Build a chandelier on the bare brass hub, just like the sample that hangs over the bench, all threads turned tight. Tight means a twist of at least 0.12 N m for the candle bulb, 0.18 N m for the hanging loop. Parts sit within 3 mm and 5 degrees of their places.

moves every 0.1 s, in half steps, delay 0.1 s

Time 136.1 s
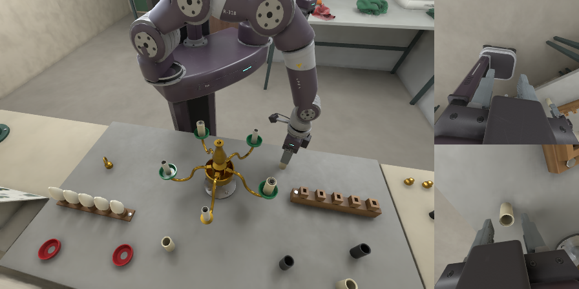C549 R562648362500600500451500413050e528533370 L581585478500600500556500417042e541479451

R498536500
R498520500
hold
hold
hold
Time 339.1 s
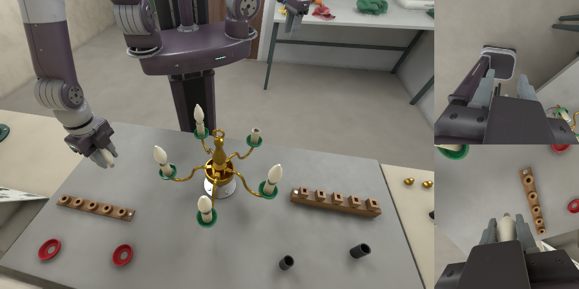C549 R418615335499600499459499409033e426502379 L576585477500600500526500403042e530479465

R614466557504410498500
R616472555504406498500
R618474553502404500500
R620478551502402500500
R621484548504402500500
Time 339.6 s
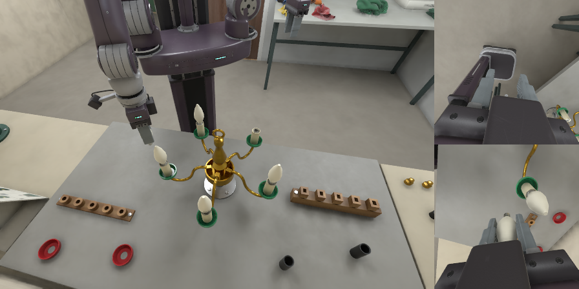C549 R450605351498600498545500410033e442492391 L576585478500600500526500403042e530479465

R623488546504404498500
R625492544504404498500
R625496540504406500500
R626498538504410500500
R626502536502414498500
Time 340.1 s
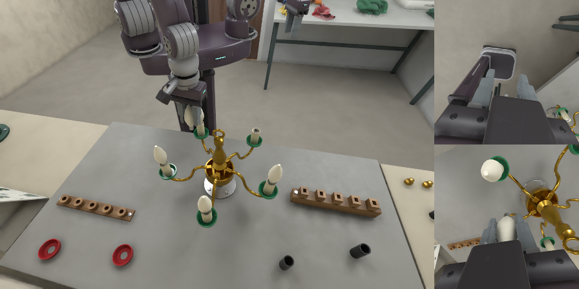C549 R482601363497600498597503475033e458491399 L577585478500600500526500403042e530479465

R628506534502416498500
R628510534504422500500
R626514532504430500500
R615520527502440498500
R601524522502452498500
